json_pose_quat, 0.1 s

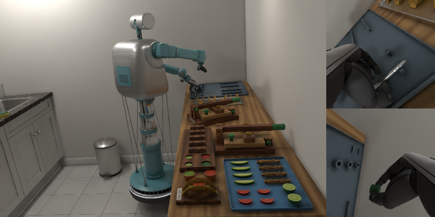R 669 -62 188, 70 -13 -70, 18 98 0, 6, tips 15 32 124, 16 61 125, 6 45 63. L 506 -82 17, 0 0 -100, -64 77 0, 11, tips 18 -29 107, 18 -66 107, 6 -43 74. Base. Camera -1330 -1793 734, 61 73 -31, 74 -67 -11
{"right": {"position": [0.669, -0.062, 0.188], "rotation": [0.383, 0.084, 0.919, -0.035], "gripper": 0.006, "thumb": [0.015, 0.032, 0.124], "index": [0.016, 0.061, 0.125], "middle": [0.006, 0.045, 0.063]}, "left": {"position": [0.506, -0.082, 0.017], "rotation": [0.001, 0.338, -0.941, 0.002], "gripper": 0.011, "thumb": [0.018, -0.029, 0.107], "index": [0.018, -0.066, 0.107], "middle": [0.006, -0.043, 0.074]}, "base": [0.000, 0.000, 0.000]}

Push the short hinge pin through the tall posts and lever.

{"right": {"gripper": 0.000, "thumb": [0.016, 0.043, 0.121], "index": [0.018, 0.052, 0.122]}, "left": {"position": [0.506, -0.082, 0.012], "rotation": [0.001, 0.335, -0.942, 0.002], "index": [0.018, -0.065, 0.108]}}
